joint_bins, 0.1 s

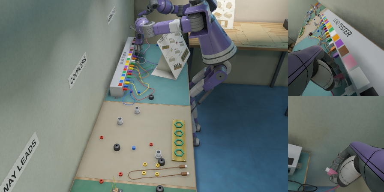R joints 72 49 -38 111 36 -91 52, 558 -259 160, 1 -2 -100, 97 -25 2, 8, tips 15 34 124, 24 57 125, 5 56 126, -10 43 55. L joints 100 3 -93 68 70 -115 166, 500 36 53, -1 -2 -100, 21 -98 2, 8, tips 14 -34 124, 23 -57 125, 6 -57 125, -10 -43 56. Torso joints 429. Base. Camera -62 1744 966, 23 -76 -60, -96 -29 -1

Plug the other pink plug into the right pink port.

128 128 128 128 128 128 128 0 128 128 128 128 128 128 128 128 128 128 128 128 128 128 128 127 128 128 127 0 128 128 128 128 128 128 128 128 128 128 128 128 128 128 128 128
